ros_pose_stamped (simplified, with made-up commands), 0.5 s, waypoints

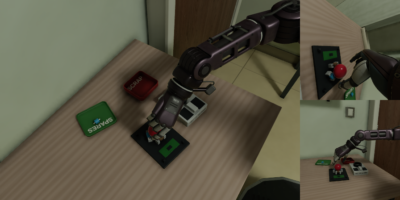R 605 -13 75, 47 3 -88, -6 100 0, 44, tips 13 0 104, 13 77 106, 5 37 62, -9 34 56, -17 33 50. Base. Camera 493 296 664, 22 -53 -82, -94 -33 -4
pose: {position: {x: 0.6045, y: -0.0129, z: 0.0754}, orientation: {x: -0.028, y: 0.970, z: 0.007, w: 0.243}}
gripper: {position: 0.0445}
thumb: {thumb_x: 0.0126, thumb_y: 0.0000, thumb_z: 0.1045}
index: {index_x: 0.0129, index_y: 0.0774, index_z: 0.1057}
middle: {middle_x: 0.0055, middle_y: 0.0367, middle_z: 0.0623}
ring: {ring_x: -0.0086, ring_y: 0.0340, ring_z: 0.0558}
little: {little_x: -0.0175, little_y: 0.0327, little_z: 0.0500}
base: {forward: 0.0000, left: 0.0000, turn_left: 0.000}

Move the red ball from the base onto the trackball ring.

pose: {position: {x: 0.6094, y: -0.0132, z: 0.0499}, orientation: {x: -0.028, y: 0.970, z: 0.007, w: 0.243}}
gripper: {position: 0.0243}
thumb: {thumb_x: 0.0125, thumb_y: 0.0138, thumb_z: 0.1045}
index: {index_x: 0.0129, index_y: 0.0630, index_z: 0.1056}
middle: {middle_x: 0.0055, middle_y: 0.0367, middle_z: 0.0622}
ring: {ring_x: -0.0086, ring_y: 0.0340, ring_z: 0.0562}
little: {little_x: -0.0180, little_y: 0.0327, little_z: 0.0504}
